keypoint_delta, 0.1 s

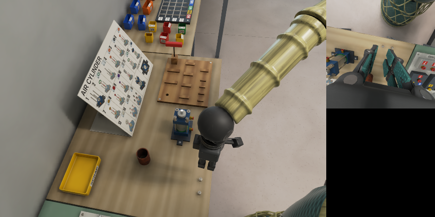R 93 752 307, 0 100 1, -29 1 -96, 26. Base. Camera 921, -5 83 56, 100 7 0

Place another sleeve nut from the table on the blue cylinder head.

R505545488494501499503500496 B500500500
